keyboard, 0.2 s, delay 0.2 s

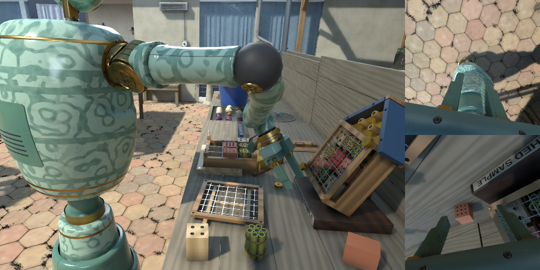R 264 377 681, 49 79 -36, 59 0 80, 76. L -485 352 1243, 1 100 -1, 100 -1 0, 29. Base. Camera 514, 0 34 94, 100 -1 0

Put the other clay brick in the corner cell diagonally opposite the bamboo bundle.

R> d18 r1 s38 k2 q2 l4
